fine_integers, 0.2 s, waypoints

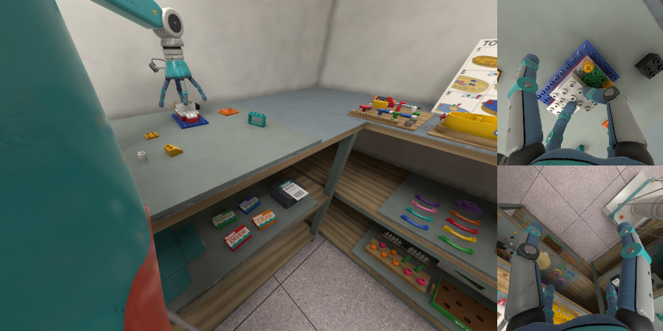R 455 -361 250, 0 0 -100, 1 100 0, 126, tips 0 -73 123, 72 0 123, 0 72 123, -72 0 123. L 338 706 77, 1 -1 -100, 11 99 0, 19, tips 0 15 122, 77 0 122, 0 -17 122, -77 0 121. Base. Head 52 34. Camera 131 68 224, 51 65 -57, 78 -62 0
45476,-36101,25036,-143,-31402,28,12610,0,-7263,12319,7243,0,12325,0,7247,12324,-7246,0,12324,33758,70586,7668,1791,31240,-77,1856,0,1455,12240,7690,0,12151,0,-1740,12245,-7690,0,12126,0,0,0,9007,6019

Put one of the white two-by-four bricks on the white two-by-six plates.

45547,-35989,25039,-142,-31378,47,12610,0,-7253,12323,7235,0,12329,0,7235,12329,-7235,0,12329,33654,70564,6454,1822,31272,-134,382,0,-438,11136,7590,0,12151,0,954,10546,-7590,0,12126,-3,-1,-1,8990,6021
